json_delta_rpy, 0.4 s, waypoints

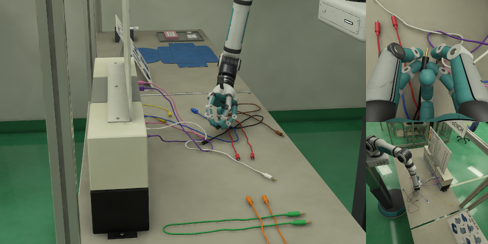R 455 -173 58, 27 70 -66, 36 -71 -61, 19, tips 0 -24 146, 23 -8 147, 3 5 141, 13 -17 93, -14 -7 146. Base. Camera 780 1542 716, -11 -93 -35, -99 12 0

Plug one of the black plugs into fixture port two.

{"arm": {"position": {"x": 10.6, "y": 15.8, "z": 49.9}, "rotation": {"roll": -0.1, "pitch": 0.1, "yaw": 8.7}, "thumb": {"thumb_x": 0.0, "thumb_y": -0.1, "thumb_z": 0.0}, "index": {"index_x": -0.1, "index_y": 0.1, "index_z": 0.0}, "middle": {"middle_x": -10.0, "middle_y": -7.4, "middle_z": -8.7}, "ring": {"ring_x": -0.2, "ring_y": -0.1, "ring_z": 0.3}, "little": {"little_x": 13.1, "little_y": 7.5, "little_z": -8.0}}, "base": {"forward": 0.0, "left": 0.1, "turn_left": 0.0}}
